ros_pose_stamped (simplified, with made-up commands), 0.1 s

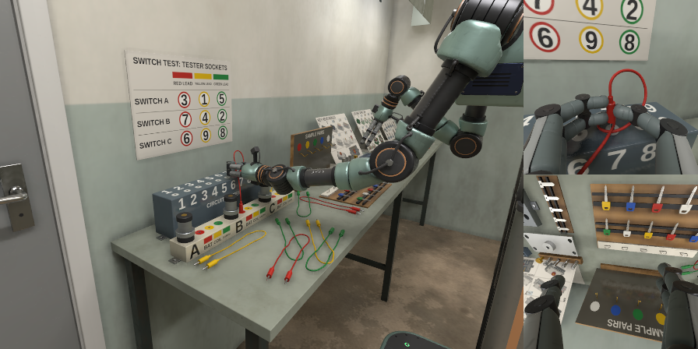R 428 -293 223, 42 -15 -89, -6 98 -19, 126, tips 0 -75 146, 12 74 147, -12 74 147. L 730 245 159, 98 -21 0, -21 -98 -4, 5, tips 0 12 129, 12 -11 131, -12 -10 131. Base. Camera 42 1017 420, 57 -77 -28, -81 -59 1
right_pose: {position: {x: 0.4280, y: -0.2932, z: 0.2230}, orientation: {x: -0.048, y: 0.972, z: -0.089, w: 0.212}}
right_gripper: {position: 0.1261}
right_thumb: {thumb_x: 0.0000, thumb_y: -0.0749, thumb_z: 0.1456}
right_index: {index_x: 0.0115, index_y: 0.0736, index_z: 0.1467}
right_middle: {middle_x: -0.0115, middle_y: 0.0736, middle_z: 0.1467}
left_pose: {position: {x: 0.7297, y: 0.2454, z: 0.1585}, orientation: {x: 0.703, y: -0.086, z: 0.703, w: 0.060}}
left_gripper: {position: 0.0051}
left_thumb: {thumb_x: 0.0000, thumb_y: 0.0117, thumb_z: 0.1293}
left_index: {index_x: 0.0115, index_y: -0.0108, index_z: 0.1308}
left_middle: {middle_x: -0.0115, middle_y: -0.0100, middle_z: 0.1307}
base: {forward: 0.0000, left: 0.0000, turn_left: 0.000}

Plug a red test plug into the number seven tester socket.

right_pose: {position: {x: 0.4280, y: -0.2933, z: 0.2230}, orientation: {x: -0.048, y: 0.972, z: -0.089, w: 0.212}}
left_pose: {position: {x: 0.7308, y: 0.2445, z: 0.1571}, orientation: {x: 0.704, y: -0.086, z: 0.703, w: 0.060}}
left_gripper: {position: 0.0000}
left_thumb: {thumb_x: 0.0000, thumb_y: 0.0039, thumb_z: 0.1250}
left_index: {index_x: 0.0115, index_y: -0.0038, index_z: 0.1271}
left_middle: {middle_x: -0.0115, middle_y: -0.0031, middle_z: 0.1268}
